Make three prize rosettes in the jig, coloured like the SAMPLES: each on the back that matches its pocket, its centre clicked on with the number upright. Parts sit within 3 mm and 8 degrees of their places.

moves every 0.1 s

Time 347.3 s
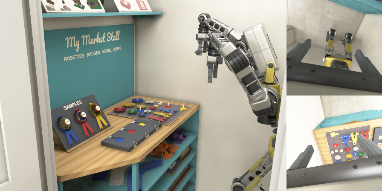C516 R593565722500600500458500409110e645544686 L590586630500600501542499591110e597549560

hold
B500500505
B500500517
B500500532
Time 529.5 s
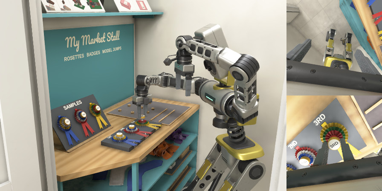C516 R498649662500600500581500559030e533608724 L543586569500600501477499597110e592549520

R500505500
R500509500
R500509500
R500508500
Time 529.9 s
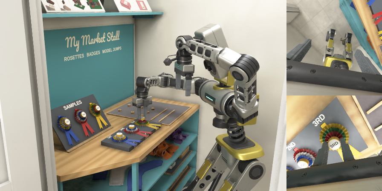C516 R498652662500600500581500559030e533609724 L543586569500600501477499597110e592549520

R500506500
R500504501
hold
R500501500
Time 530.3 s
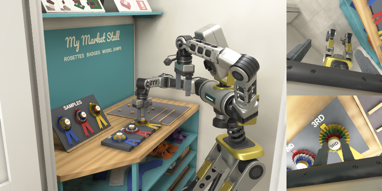C516 R498653662500600500581500559030e534610724 L543586569500600501477499597110e592549520

hold
hold
R500509500
R500517500
R500518500
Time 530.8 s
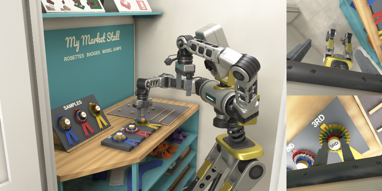C516 R498654662499600500581501559030e534610724 L544586569500600501477499597110e592549520

R500517501
R500511501
R500505501
R500504501
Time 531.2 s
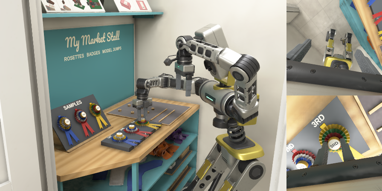C516 R498654662500600500581500559030e534610724 L543586569500600501477499597110e592549520

hold
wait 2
R500501501
R500498501
R500497500
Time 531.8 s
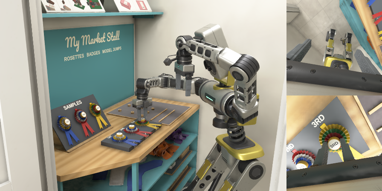C516 R498653662500600500581500559030e534610724 L543586569500600501477499597110e592549520

hold
hold
hold
R500501500
R500503500
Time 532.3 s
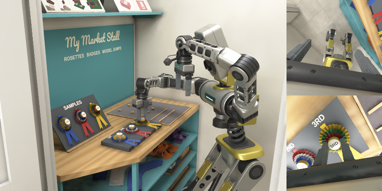C516 R498653662500600500581500559030e533610724 L543586569500600501477499597110e592549520

hold
hold
hold
R500500500500500500511
hold
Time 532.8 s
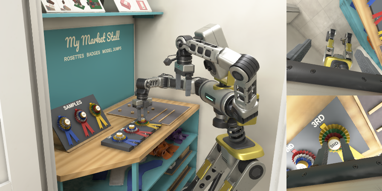C516 R498654662500600500581500559032e533610724 L543586569500600501477499597110e592549520

hold
hold
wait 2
R500492500
R501483500
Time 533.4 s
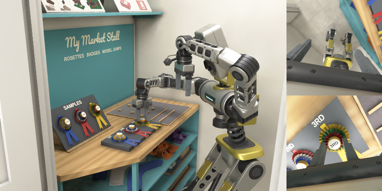C516 R498652662500600500581500559041e533609724 L543586569500600501477499597110e592549520

R502472499
R505464497
R511460494e496481495
R517460491e498471496
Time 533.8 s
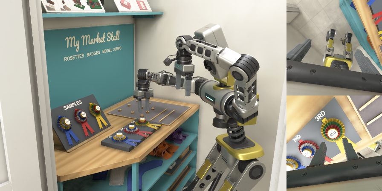C516 R500637661500600500581500559041e532604722 L543586569500600501477499597110e592549520

R519466491e500472497
R517474491e501476497
R513483493e501484498
R509488496
